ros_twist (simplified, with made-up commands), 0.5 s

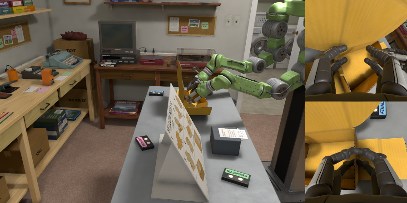R 625 -58 935, 64 6 -76, -4 -99 -11, 0, tips 18 -8 142, 18 1 139, -18 5 144, -18 -7 145. L 666 114 983, 55 -62 -56, -48 -78 40, 44, tips 18 31 146, 18 -29 146, -18 -31 147, -18 31 146. Base. Camera 961 1432 1522, -6 -91 -40, -100 6 1

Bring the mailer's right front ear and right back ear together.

right_twist: {linear: {x: -0.004, y: 0.001, z: 0.004}, angular: {x: 0.02, y: 0.26, z: 0.03}}
right_gripper: {position: 0.000}
right_thumb: {thumb_x: 0.000, thumb_y: 0.012, thumb_z: -0.002}
right_index: {index_x: 0.000, index_y: -0.010, index_z: -0.004}
right_middle: {middle_x: 0.000, middle_y: -0.004, middle_z: -0.006}
right_ring: {ring_x: 0.000, ring_y: 0.004, ring_z: -0.006}
left_twist: {linear: {x: 0.001, y: -0.009, z: 0.021}, angular: {x: 0.01, y: 0.00, z: 0.02}}
left_gripper: {position: 0.055}
left_thumb: {thumb_x: 0.000, thumb_y: 0.000, thumb_z: 0.000}
left_index: {index_x: 0.000, index_y: -0.003, index_z: 0.002}
left_middle: {middle_x: 0.000, middle_y: 0.000, middle_z: 0.000}
left_ring: {ring_x: 0.000, ring_y: 0.000, ring_z: 0.000}
cmd_vel: {linear: {x: 0.000, y: 0.000}, angular: {z: 0.002}}
